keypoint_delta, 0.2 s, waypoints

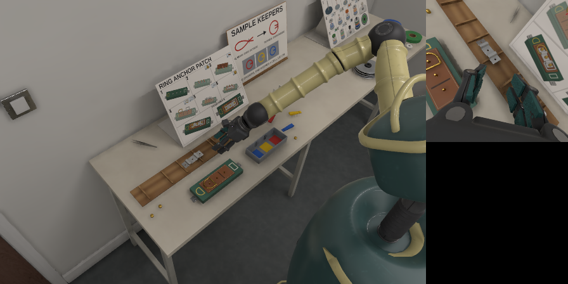R 26 1060 915, -60 80 8, 13 1 99, 54. Camera 1943, 0 75 66, 100 0 0

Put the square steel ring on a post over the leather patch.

R507500519493500524516500519
